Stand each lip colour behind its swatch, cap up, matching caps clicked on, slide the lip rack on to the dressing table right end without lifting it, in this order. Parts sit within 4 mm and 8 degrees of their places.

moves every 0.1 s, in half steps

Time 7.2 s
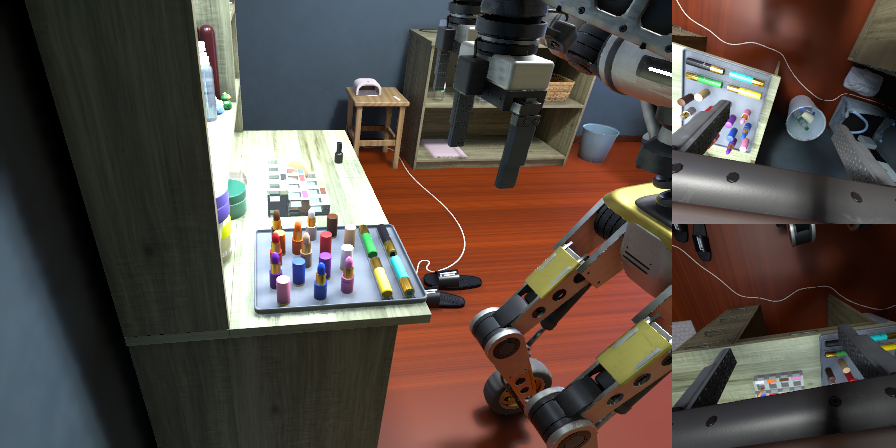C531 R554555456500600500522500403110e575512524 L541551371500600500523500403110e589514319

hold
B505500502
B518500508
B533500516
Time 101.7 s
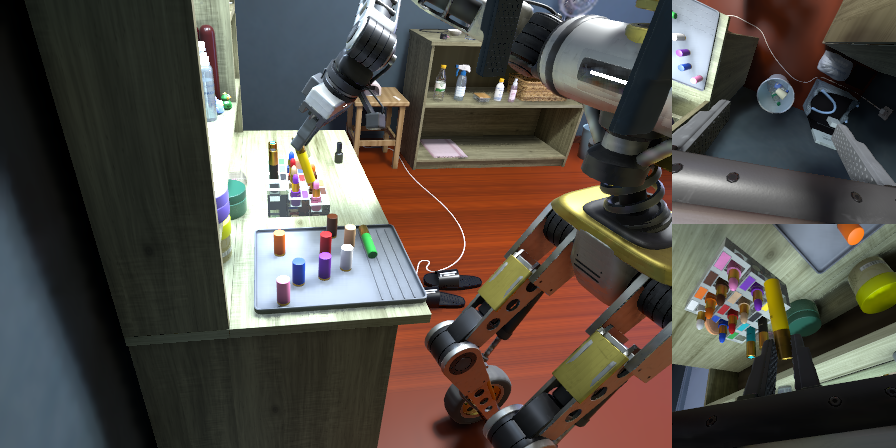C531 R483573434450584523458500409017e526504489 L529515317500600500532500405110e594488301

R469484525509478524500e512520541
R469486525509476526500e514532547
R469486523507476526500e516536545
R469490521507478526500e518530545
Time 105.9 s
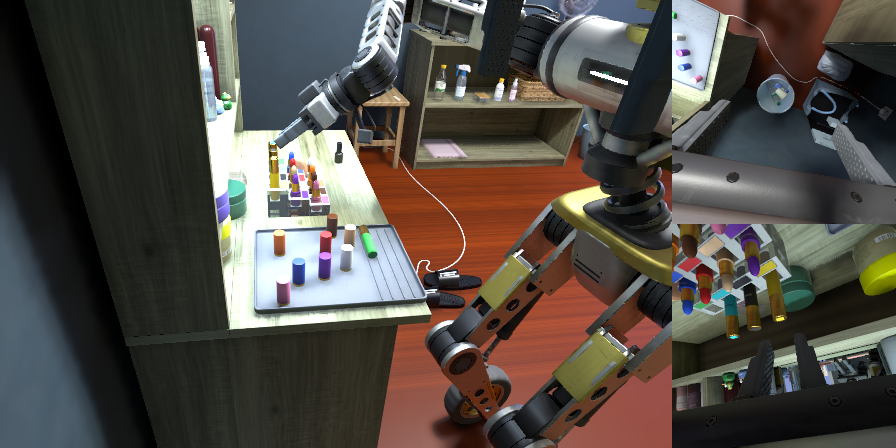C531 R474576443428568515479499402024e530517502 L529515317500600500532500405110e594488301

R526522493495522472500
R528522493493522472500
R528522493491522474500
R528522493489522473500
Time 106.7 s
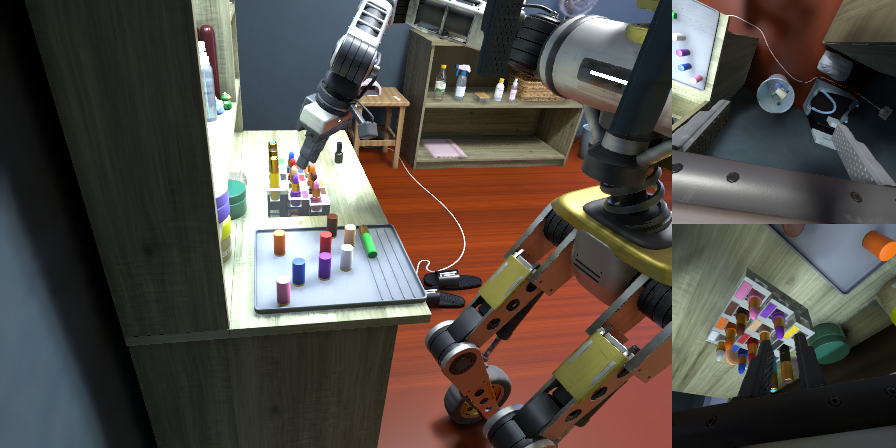C531 R486585439468593520448500415024e525517495 L529515317500600500532500405110e594488301

R527520489483522477500
R529518489483522477500
R529518489483520477500
R527518489481522477500
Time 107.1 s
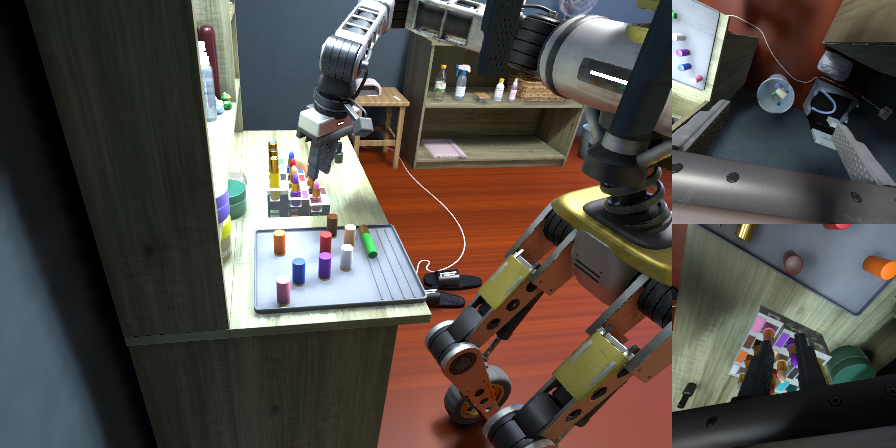C531 R493589437488599510435500424024e525520496 L529515317500600500532500405110e594488301

R527518487481522479500
R527518487481520481500
R527518487479522481500
R527516485477522481500
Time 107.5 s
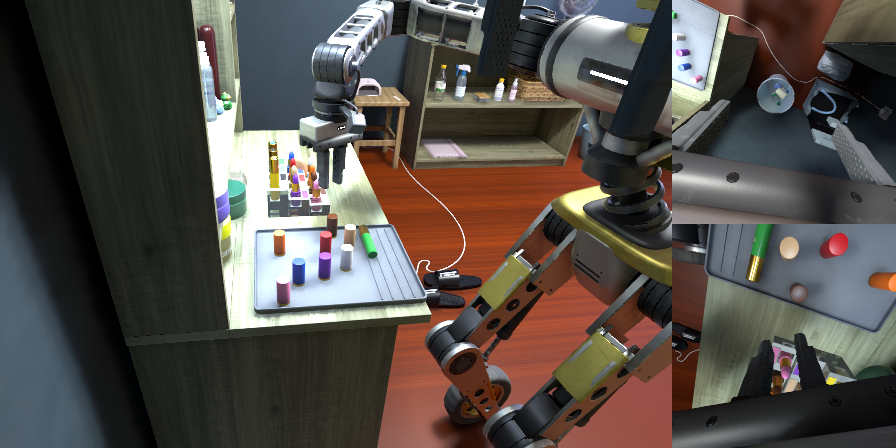C531 R499593434503600495423500437024e527523499 L529515317500600500532500405110e594488301

R525516485477520481500
R525516485477520483500
R525516485475522485500
R525514485475522485500
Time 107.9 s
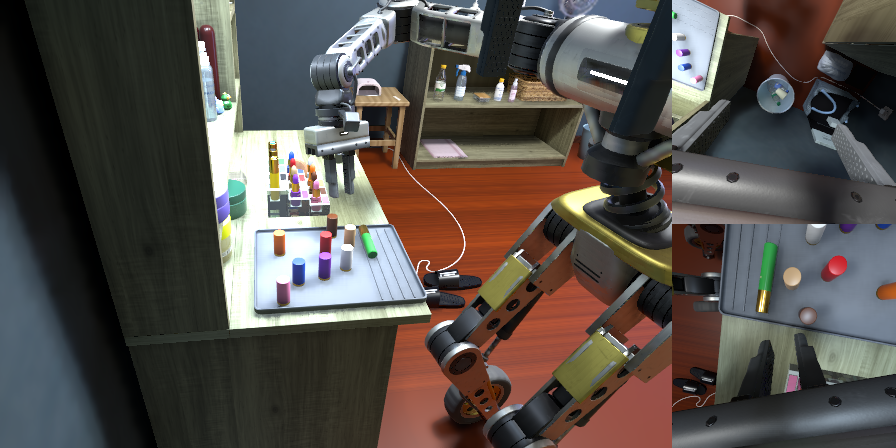C531 R504596430514596476413500450024e530528505 L529515317500600500532500405110e594488301

R523514485475522487500
R521514485474522489500
R523514485474520489500
R523514485473520489500
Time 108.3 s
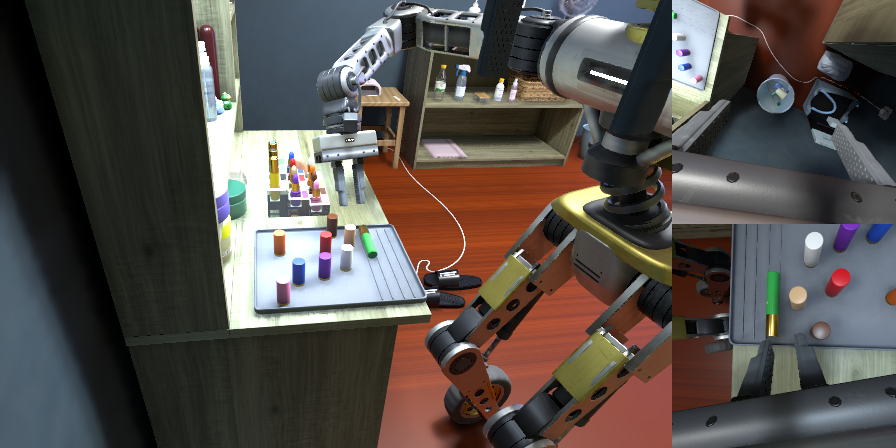C531 R509600427517588455406500465024e535532511 L529515317500600500532500405110e594488301

R521514485472522491500
R521512485472522493500
R519510487474520493500
R515510489476516495500
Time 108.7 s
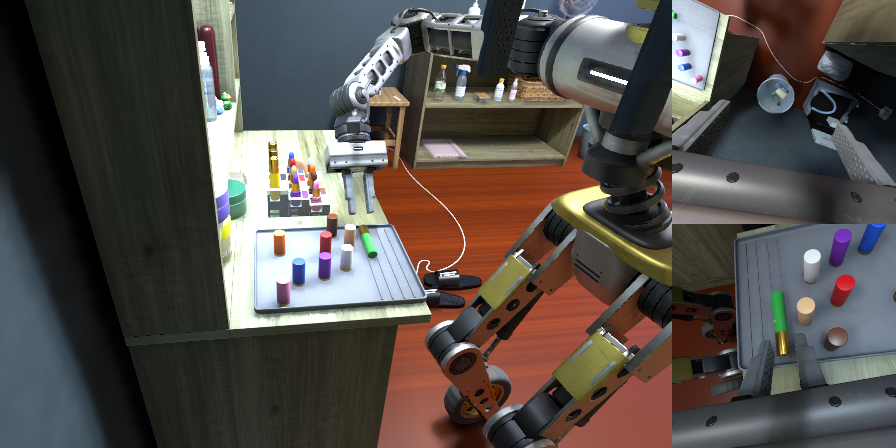C531 R513602424513576436402500480024e541535516 L529515317500600500532500405110e594488301

R510508492482512497500
R506504494488508497500
hold
R500500500500502500500
